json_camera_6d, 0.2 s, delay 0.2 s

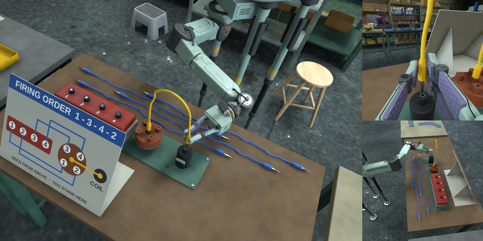R 31 52 911, -78 45 -44, -62 -65 44, 14. Base. Camera 1742, 13 -64 -76
{"arm": {"position": [0.031, 0.052, 0.911], "rotation": [0.087, -0.614, -0.784, -0.620, -0.650, 0.440], "gripper": 0.014}, "base": [0.000, 0.000, 0.000]}

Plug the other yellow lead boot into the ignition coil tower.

{"arm": {"position": [0.028, 0.064, 0.926], "rotation": [0.085, -0.613, -0.786, -0.619, -0.650, 0.440], "gripper": 0.000}, "base": [0.000, 0.000, 0.000]}
